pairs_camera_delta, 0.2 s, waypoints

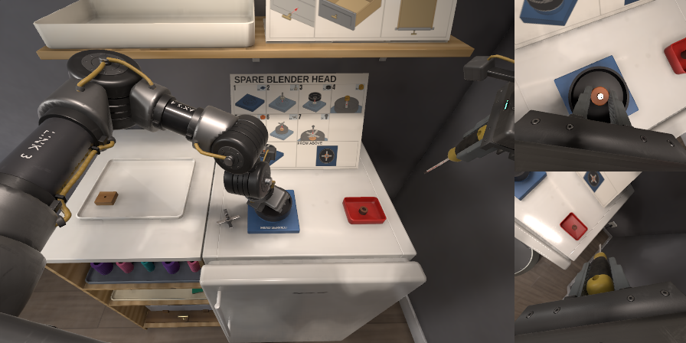R 377 -46 426, 11 33 94, 48 -84 24, 33. L 43 76 651, 29 31 91, 81 43 -41, 31. Base. Head 12 46. Camera 588, 0 -69 -73

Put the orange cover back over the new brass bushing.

R: position x=+0 y=+0 z=+0 grip=-33 | L: position x=+0 y=+0 z=+0 rotation rx=-0.1 ry=+0.0 rz=+0.0 grip=+13 | base forward=+0 left=+0 turn_left=+0.0 | head pan=-0.1 tilt=+0.0
